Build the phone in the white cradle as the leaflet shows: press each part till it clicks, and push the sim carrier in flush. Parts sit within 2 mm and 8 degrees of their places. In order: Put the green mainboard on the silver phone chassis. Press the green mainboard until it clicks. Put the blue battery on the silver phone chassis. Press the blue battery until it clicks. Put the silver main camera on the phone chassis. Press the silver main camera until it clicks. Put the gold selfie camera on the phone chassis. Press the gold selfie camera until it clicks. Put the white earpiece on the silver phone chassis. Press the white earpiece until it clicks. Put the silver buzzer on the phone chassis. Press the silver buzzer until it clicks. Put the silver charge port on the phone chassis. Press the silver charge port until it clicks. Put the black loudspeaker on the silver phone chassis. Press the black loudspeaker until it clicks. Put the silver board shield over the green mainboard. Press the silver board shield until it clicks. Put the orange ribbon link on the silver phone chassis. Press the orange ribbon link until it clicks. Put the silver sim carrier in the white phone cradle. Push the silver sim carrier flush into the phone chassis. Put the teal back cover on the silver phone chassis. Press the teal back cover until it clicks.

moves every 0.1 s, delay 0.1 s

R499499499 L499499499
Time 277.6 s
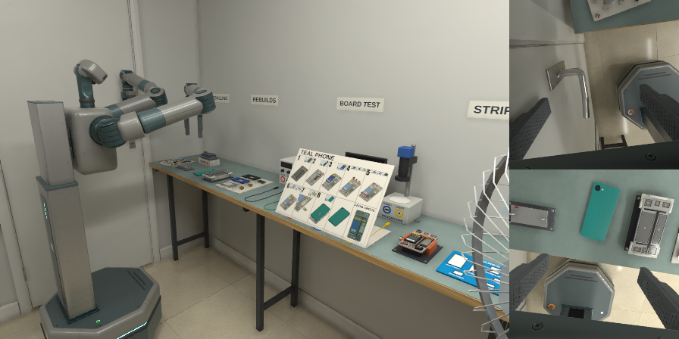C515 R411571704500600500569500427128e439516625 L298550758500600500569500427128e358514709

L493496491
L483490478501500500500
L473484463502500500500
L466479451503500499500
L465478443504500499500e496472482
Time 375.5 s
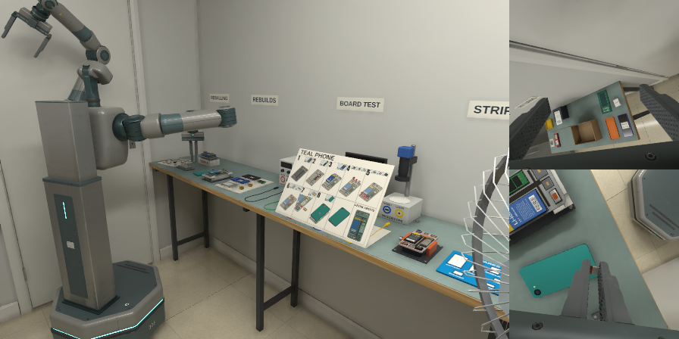C515 R414609697500600501401500483012e466537626 L215453648433574505569559542128e281456707

R552516446500473499500
R546519452499473499500
R537520460500472499500
R524518474500472499500
R513516486500474499500
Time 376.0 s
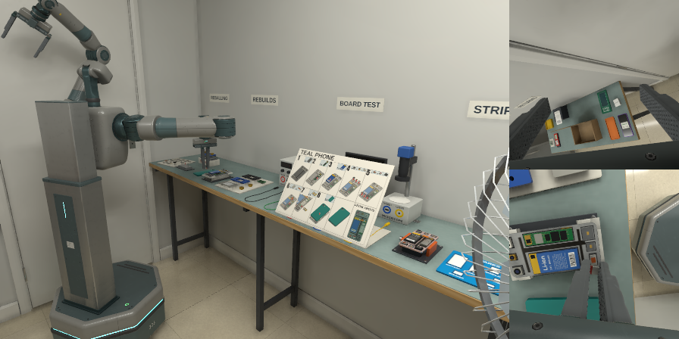C515 R433616678499600501414500449012e465545598 L215453648433574505569559543128e281456707

R504511494499481499500
hold
hold
hold
hold
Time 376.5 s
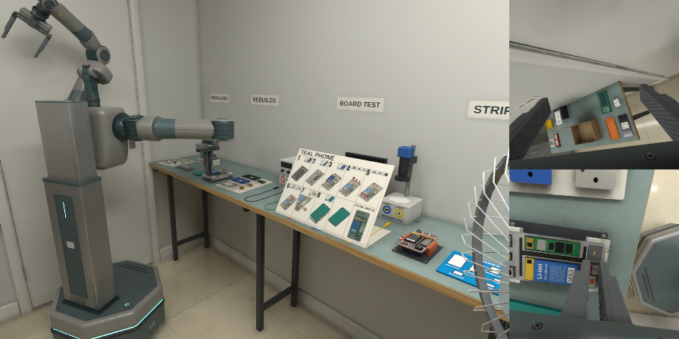C515 R435619676500600500426500433012e465546597 L215453649433575505569559542128e281456707

hold
hold
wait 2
R498498501
hold
hold
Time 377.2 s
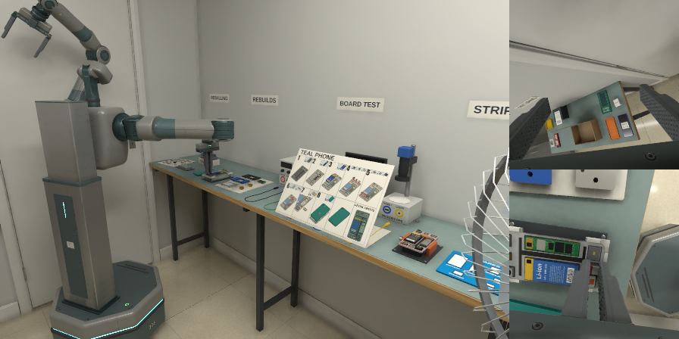C515 R435619676500600500426500433012e465546598 L215453648433574505569559542128e281456707

hold
R499499499
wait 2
R499503500
R499506500
R499507500
R500507500
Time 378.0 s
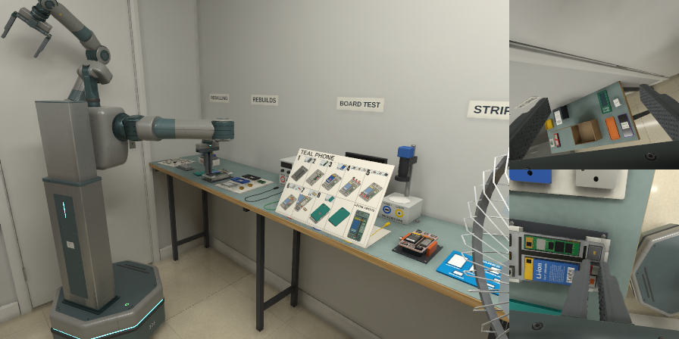C515 R435620676500600500426500433012e465546598 L215453648433574505569559542128e281456707

hold
R499502499
hold
hold
R499500499500500500505
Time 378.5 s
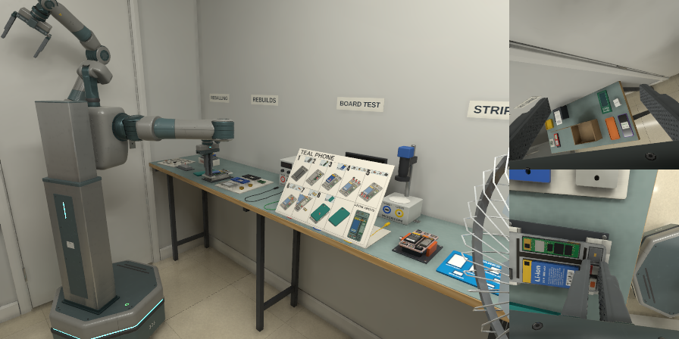C515 R435622677500600500426500433012e465546598 L215454648433575505569559542128e281456707

hold
hold
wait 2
R499495500
R498492500
R498491500
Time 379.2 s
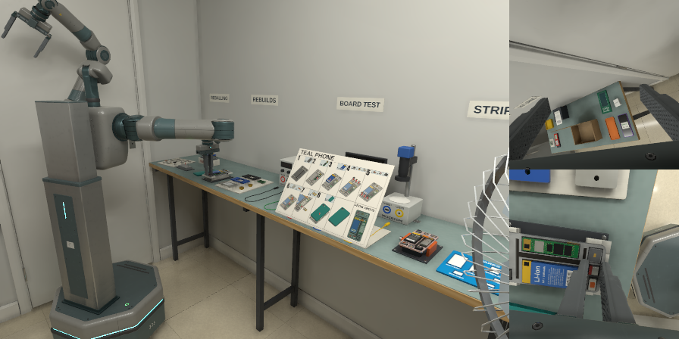C515 R435621677500600500426500433017e465546598 L215453648433574505569559542128e281456707

hold
hold
hold
R499499500500500500483
hold
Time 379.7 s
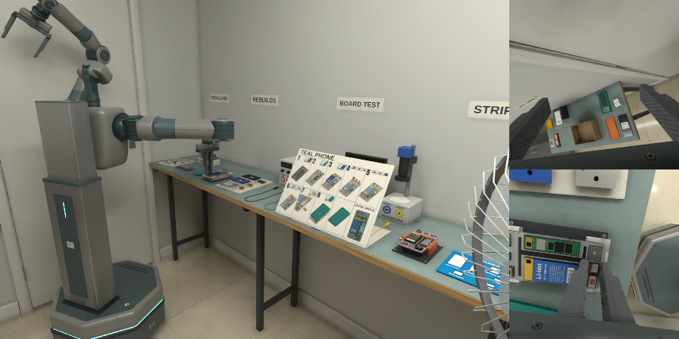C515 R435620677500600500426500433000e465546598 L215453648433574505569559542128e281456707

hold
R499499499
hold
R499502499
R499505499
R499508499
R499509500
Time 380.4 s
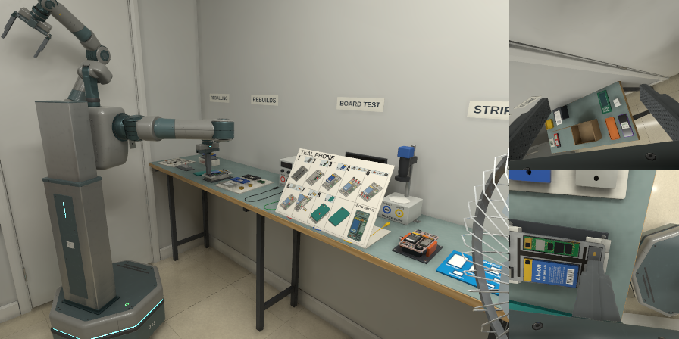C515 R435621676500600500426500433000e465546598 L215453648433575505569559542128e281456707

R499508499
hold
hold
hold
R499498500
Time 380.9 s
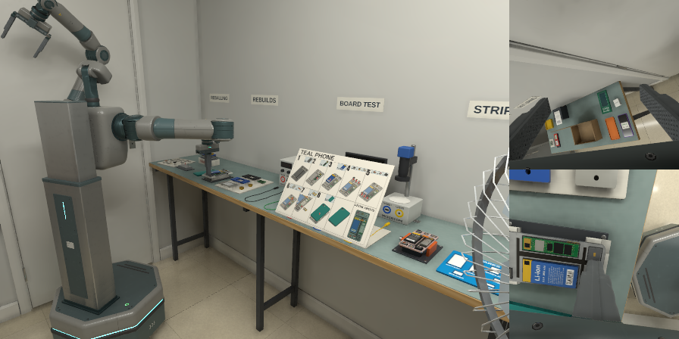C515 R435621676500600500426500433000e465546598 L215454648434575505569559542128e281456708

R498488501500501500531
R491479511500506500500
R481471522501512500500e505485530 Le500500500
R470469535500518500500
R464470544500520500500
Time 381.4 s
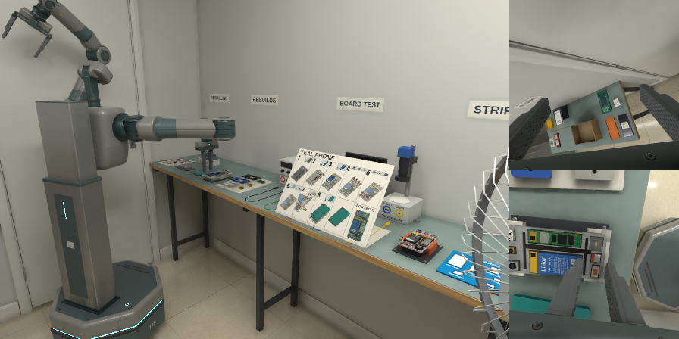C515 R431615682500600500420500440031e466543605 L215453648433574505569559542128e281456707

R460477551500521500500
R457483555500522500500
R455489557500522500500
R454492557500522500500e488480581
R454494557501522500500
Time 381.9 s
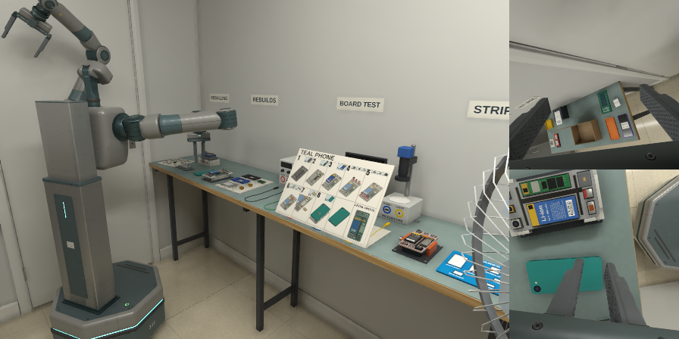C515 R416608703500600499406500466031e465535635 L215453649433574505569559542128e281456707

R454495557501522500500
R454496558501522500500
R454497558501521500500
R454499558501521500500
R454500558501521500500e464493568
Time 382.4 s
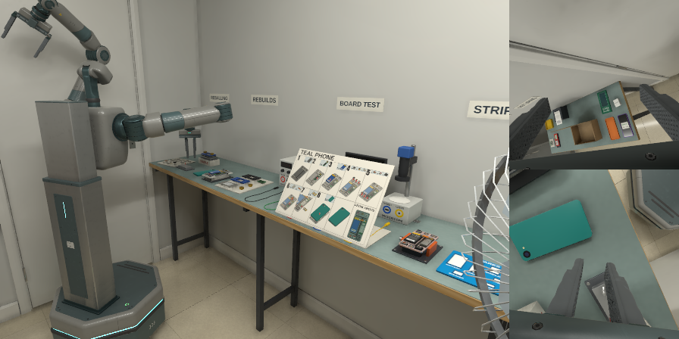C515 R398607725500600500400500494031e456530664 L215453648433575505569559542128e281456707

R454500558501522500500
R454501558501522500500
R454503557501522500500
R454504557501522500500
R454505558501521500500
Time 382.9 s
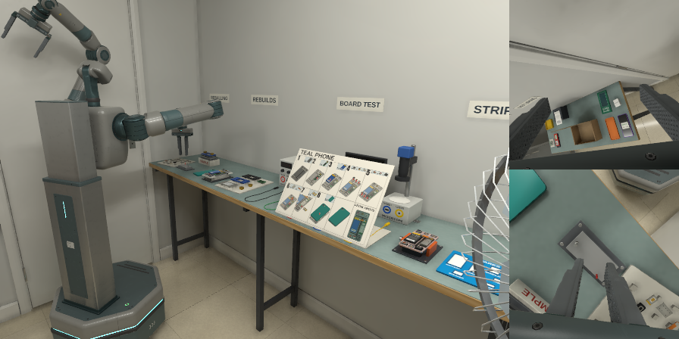C515 R381608748500600499403500524031e440529688 L215454648434575505569559542128e281455707

R455507557501521500500
R457516555501521500500
R460525550501522500500e450517543
R466530543501522500500e455519536
R473530534501522500500e463519528
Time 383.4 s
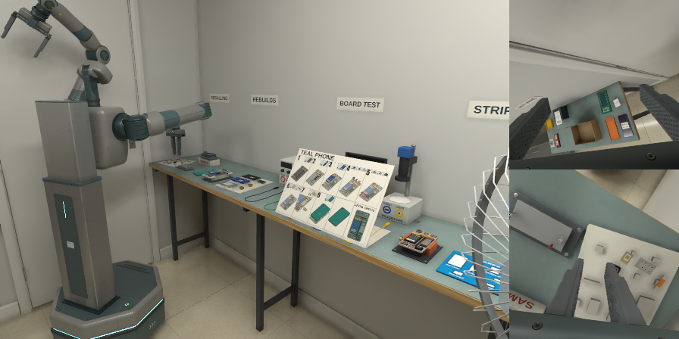C515 R365615769500600499414500551031e421534706 L215454649434575505569559542128e281456707

R483525522501521500500e475515518
R491520512501520500500
R497512504501515500500
hold
hold
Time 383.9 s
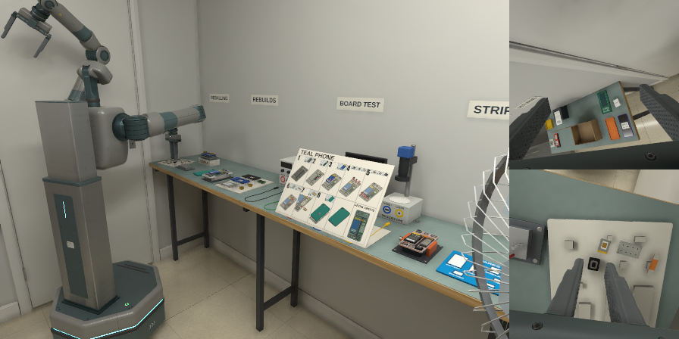C515 R361623775500600499428500570031e414538711 L215454649434575505569559542128e281456707

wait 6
R500500498
hold
hold
R500499499
hold
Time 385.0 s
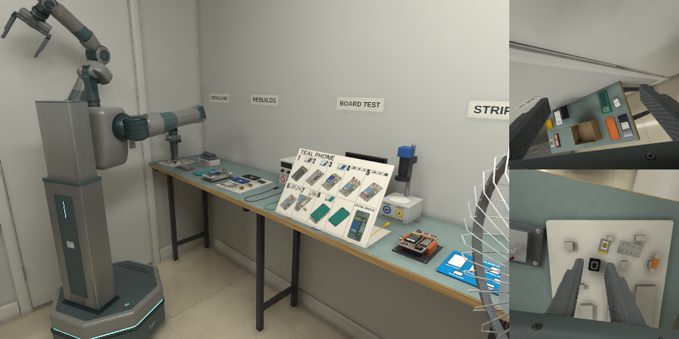C515 R361623774500600500429500570031e415538711 L215454649434575505569559542128e281456707

hold
R500505499
R500511499
R500514499500499500500
R499511499
R499506499
hold
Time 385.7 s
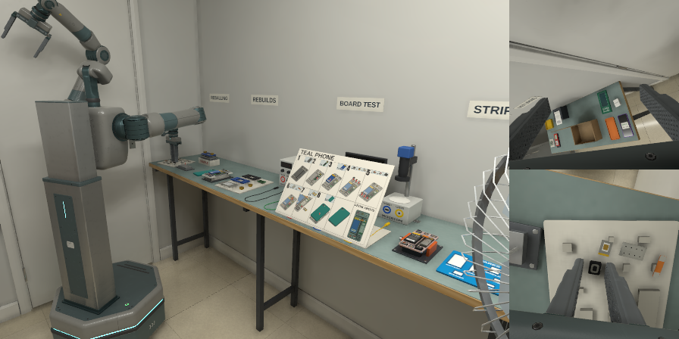C515 R361627774500600500428500570031e414540711 L215454649434575505569559542128e281456707

hold
R500500499501500500497
hold
R500499499500500500497
R499499499500500500497
R499499500500500499497
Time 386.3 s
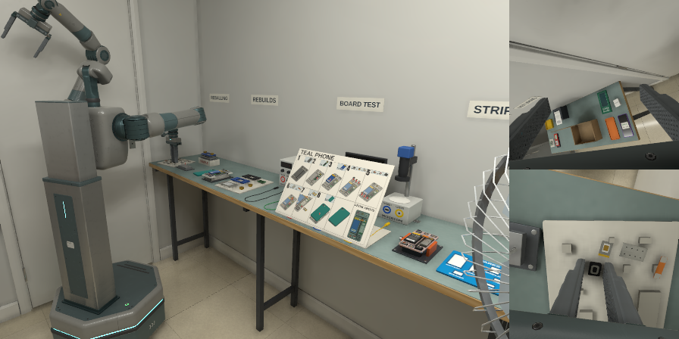C515 R361627774500600500428500570025e415541711 L215454649434575505569559542128e281456707

R499499500500500499497
R500499499500500500497
R500498499500500500497
R500499499500500500497
R500499499500500500497
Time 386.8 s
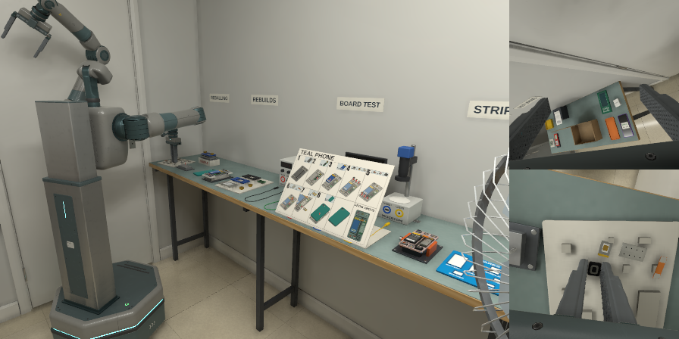C515 R361627774500600500428500570017e414540711 L215454649434575505569559542128e281456707

R500499499500500500497
R500499499500500500497
R500499499500500500497
R499499499500500500497
R499499499500500500497
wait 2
R500491499501500500497
R501482498501499500500
R508471490501494500500
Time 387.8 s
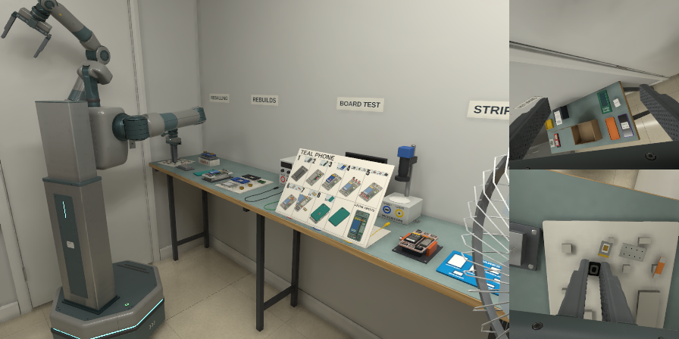C515 R361626774500600500428500569016e415539711 L215454649434575505569559542128e281456707

R515464479500487500500
R525460466500482500500
R531458458500480500500
R538466450499479500500
R542476444499479500500
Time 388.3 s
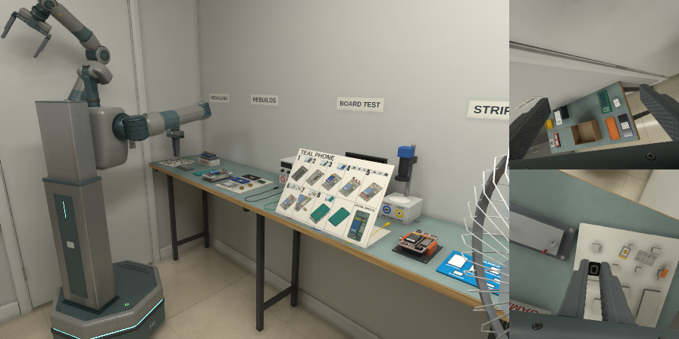C515 R370612763500600501415499553016e427531701 L215454648434575505569559542128e281456707

R544486440499478500500
R546492438499478500500e549496446
R546494438499478500500e547496442
R546495438499478500500
R546497438499478500500
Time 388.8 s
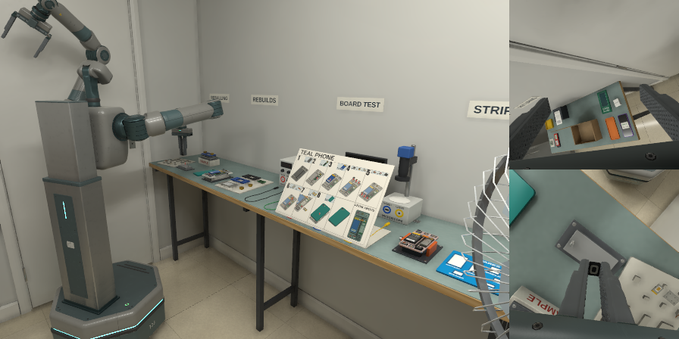C515 R387608740500600501403500526016e446528679 L215453648433575505569559542128e281456707

R546498438499479499500
R546499438499479499500
R545499438499479500500
R545500438499478500500
R545501438499478500500e525511421
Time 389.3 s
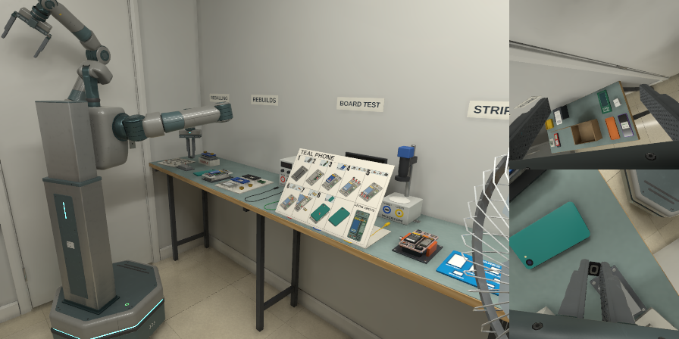C515 R406607716500600501400500498016e461532652 L215453648433574505569559542128e281456707

R545503438499478499500
R545504438499479499500
R545505439500479500500
R545506439500479500500
R544511440500478500500
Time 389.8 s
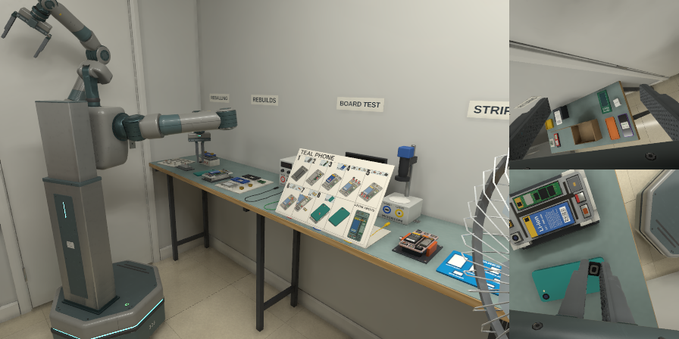C515 R424609693500600501405500469016e467538619 L215453648433574505569559542128e281456707

R542516442499478499500
R537519449499478499500
R530520458499478499500
R519518472499479499500
R510516485500480499500
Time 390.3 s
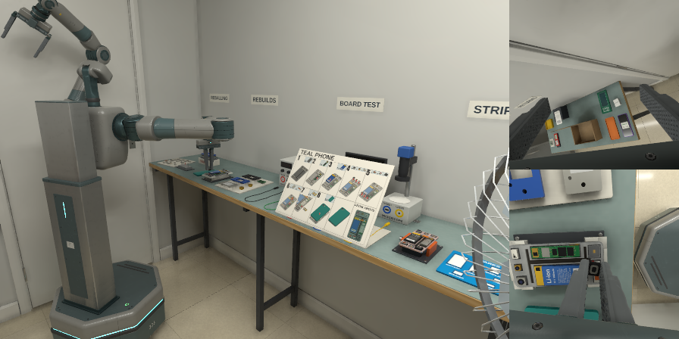C515 R438616674500600500418500443016e464546594 L215453648433574505569559542128e281456707

R503511494500485500500
R501506498500491500500
hold
hold
hold
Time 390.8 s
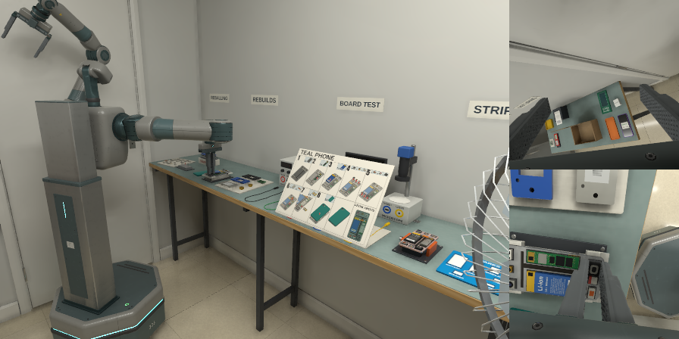C515 R439619673500600500426500433016e463547592 L215453648433574505569559542128e281456707

hold
hold
R498498500
hold
R497498501
hold
R498499500
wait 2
R499502500
R499505500
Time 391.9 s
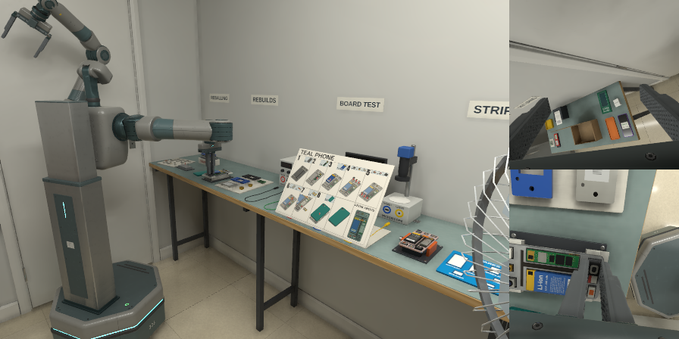C515 R439619673500600500426500433016e464547592 L215453648433574505569559542128e281456707

R499507500
R499507500
hold
hold
hold
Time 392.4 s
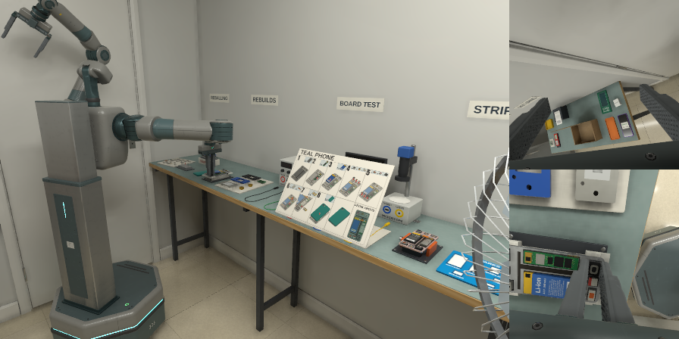C515 R439622673500600500426500433016e464547592 L215453648433575505569559542128e281456707

hold
R499500499
hold
R499500499500500500505
hold
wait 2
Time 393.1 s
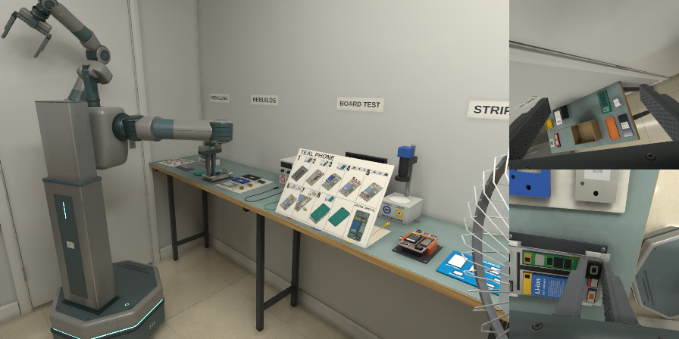C515 R439622673500600500426500433021e464547592 L215453648433574505569559542128e281456707

R499498500
R499494500
R499490500
hold
R498493499
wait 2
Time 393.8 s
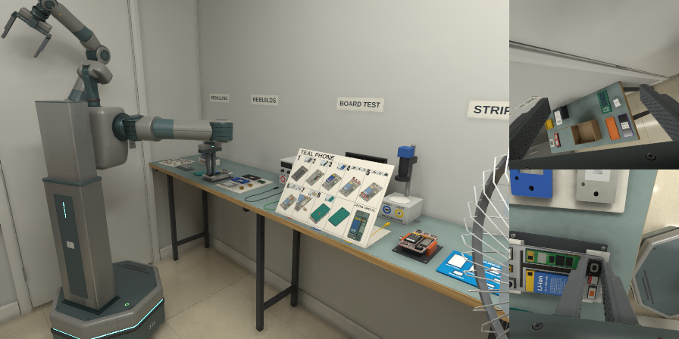C515 R439620673500600500426500433021e464547592 L215453648433574505569559542128e281456707

R499499500
R499499500500500500479
hold
hold
hold
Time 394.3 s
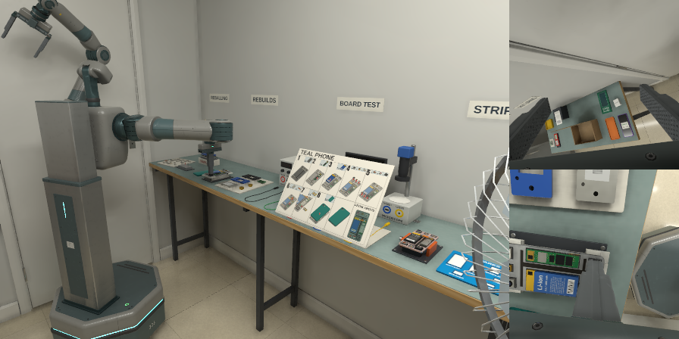C515 R439619673500600500426500433000e464547592 L215453648433574505569559542128e281456707

hold
R499502499
R499506499
R499510499
R499512500
R499510500
R499510500
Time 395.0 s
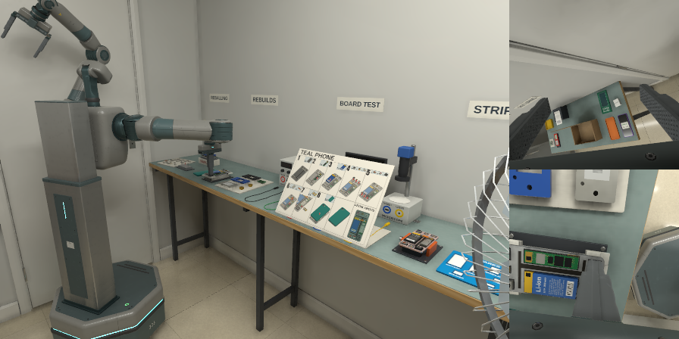C515 R439621673500600500426500433000e464547592 L215454648434575505569559543128e281456708

hold
hold
hold
R499510499500500500500
hold
hold
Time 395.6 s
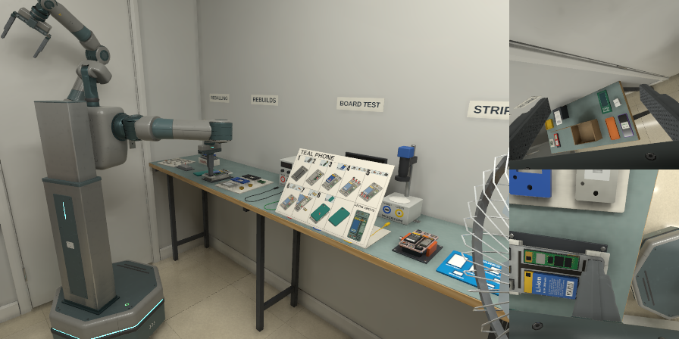C515 R439621673500600500426501433000e464547593 L215454648434575505569559543128e281456708

R499499499
R497489501500499500540
R489480511500494500500
R478471523500488500500
R466469536500483500500e509480551
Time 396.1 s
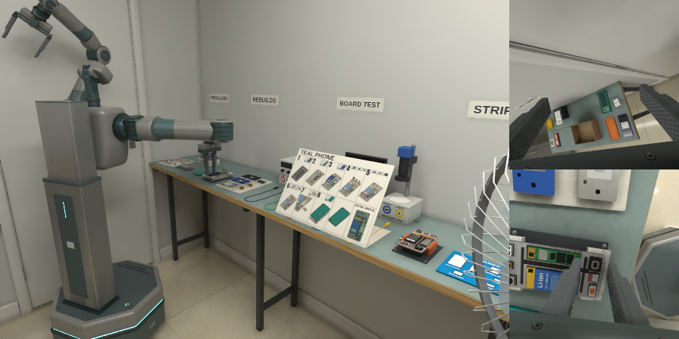C515 R437617676500600500429500429040e465546596 L216453648433574505569559542128e281456707

R458471545500481500500e508475567
R453478551500480500500
R451484554500480500500
R450489555500479500500
R448492555500479500500
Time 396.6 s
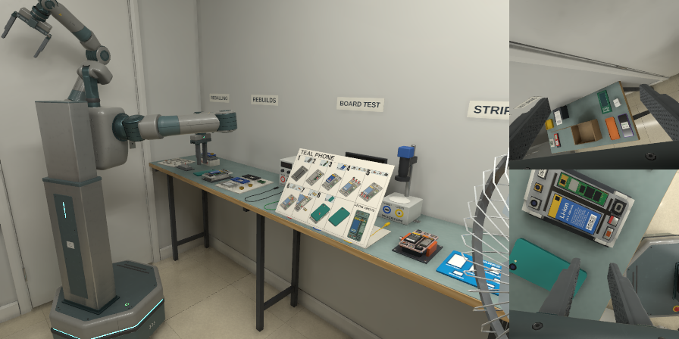C515 R422609693500600500448500415040e467538618 L215453649433575505569559542128e281456707

R447494556500480500500e485482585
R447495557501480500500e480483582
R447496557501480501500
R448497557501480501500
R448498557501479500500
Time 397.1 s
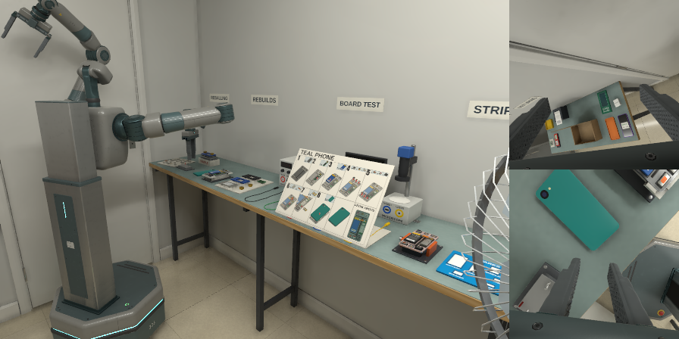C515 R400607717500600500475500403040e459531657 L215453649433575505569559542128e281456707

R448499557501479500500
R447500557501479500500e460497569
R447500557500480500500e457498566
R447501556500480500500e454501563
R448502556501480500500e452504559
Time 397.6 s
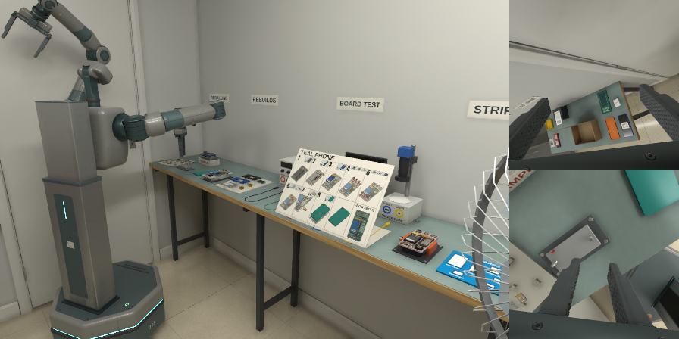C515 R381607739500600499503499400040e443530684 L215453648433575505569559542128e281456707

R448504556501480500500e450506555
R448505557501480500500e447507552
R448506557501480500500e444510550
R449508556501480500500e442510546
R452518553501479500500
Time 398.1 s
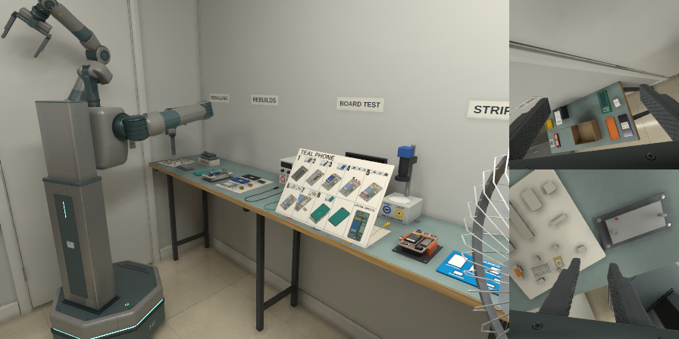C515 R361610762500600499529499404040e422532705 L215453649434575505569559542128e281455707

R457530548501479500500
R464535541501479500500
R472534532502480500500
R482528521502480501500
R491522510501481500500
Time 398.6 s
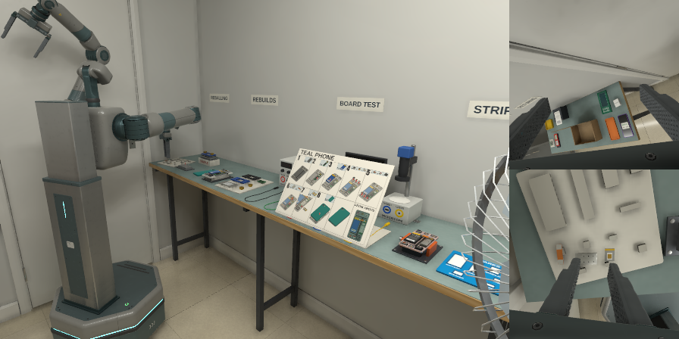C515 R347621777500600499554499416040e404541716 L215454649434575505569559542128e281456707

R497513504501486500500
hold
hold
R500500499
hold
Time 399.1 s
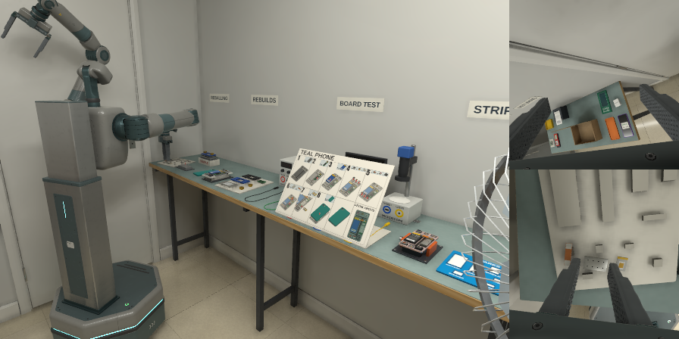C515 R346625778500600500564500423040e403544717 L215454649434575505569559542128e281456707

hold
hold
hold
R502499498
hold
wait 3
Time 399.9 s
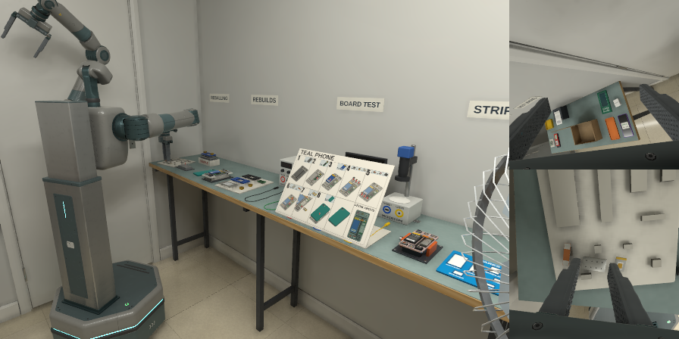C515 R347625778500600500564500423040e404544717 L215454649434575505569559542128e281456707

R501503500500499500500
R503508501
R503510502
R502510501
R500508500
R499506499
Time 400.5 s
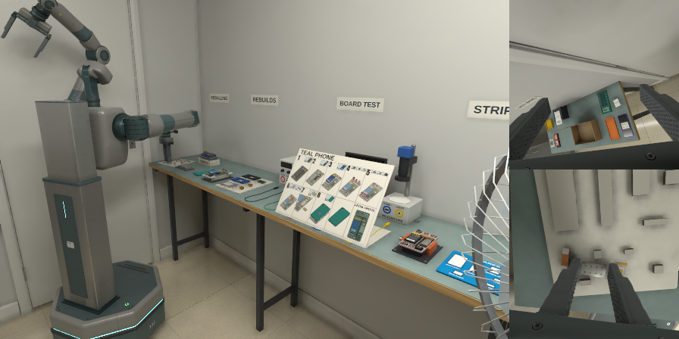C515 R347628779500600500565500424040e404545717 L215454649434575505569559542128e281456707

R499504499
hold
R500500499
hold
hold
R500499499500500500497
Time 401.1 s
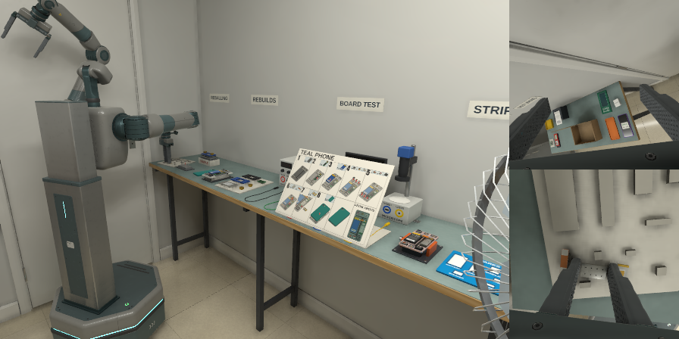C515 R347630779500600500565500424040e403547717 L215454649434575505569559542128e281456707

hold
R500499499500500500497
hold
R500499499500500500497
hold
R500499499500500500497
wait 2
R500491499500500500497
R501482497500501500500
R508470491501506500500
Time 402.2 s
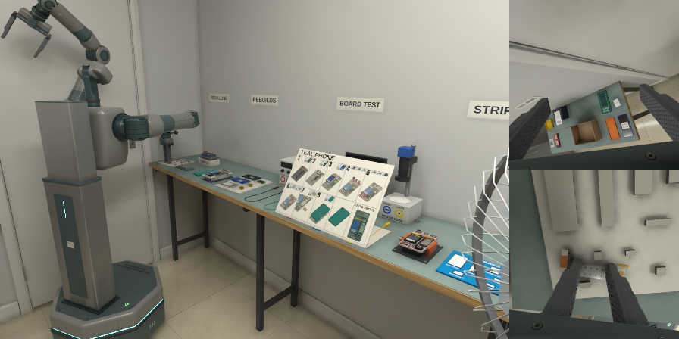C515 R347629779500600500565499424035e403546717 L215454649434575505569559542128e281456707

R517462482501512500500
R528455472500517500500
R535452465500519500500
R543461457499520501500
R549474451499521500500e555478459
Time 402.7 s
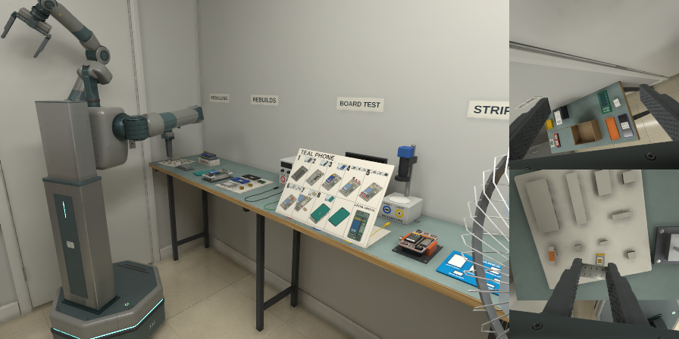C515 R356614771500600501551500414035e417535709 L215454649434575505569559542128e281456707

R554485447499521500500
R555491445499521500500
R556493444499520500500
R556495443499520500500
R556496444499520500500
